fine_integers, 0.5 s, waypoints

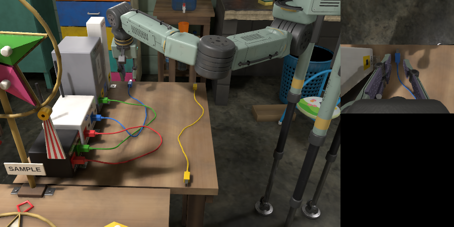R 776 -43 858, 1 -26 -96, -100 -1 0, 29. Base. Camera 579 1016 1387, 3 -83 -55, -100 -4 0
77627,-4348,85805,20891,-20718,2847,2923,0,0,0

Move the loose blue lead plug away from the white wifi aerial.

77650,-4277,82402,20798,-20784,2845,2923,18,7,-2
